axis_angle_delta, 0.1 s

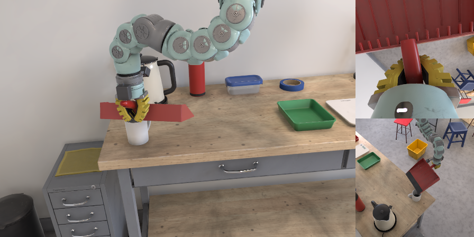R 536 -68 220, 0 3 -100, -96 27 1, 0. Camera 436 721 593, -2 -90 -44, -100 5 -7

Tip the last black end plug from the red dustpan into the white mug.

position: -0.1 -0.9 1.7; rotation: 0.98 -0.21 0.00 3.9
